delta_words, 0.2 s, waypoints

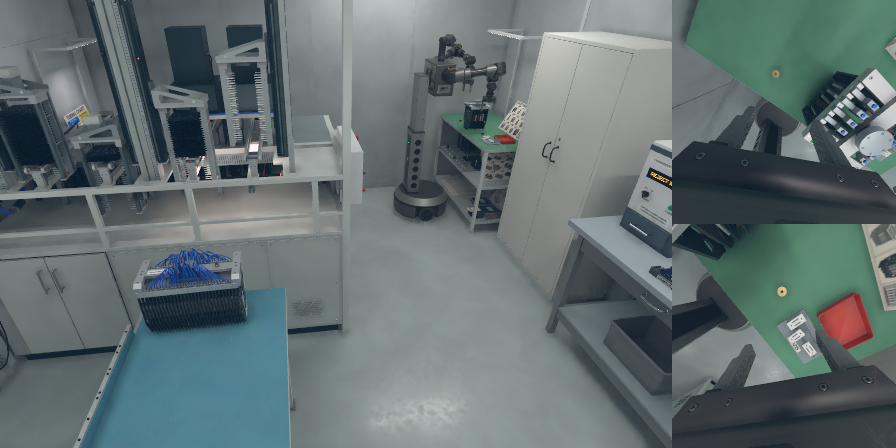R 1380 1000 3712, 0 100 0, 98 0 -22, 85. L 1304 927 4153, 0 100 0, 51 0 -86, 76. Base. Camera 1252, 0 51 86, 100 1 0

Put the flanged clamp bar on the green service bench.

R right 0 L right 22 near 57 cw 7 B500500500
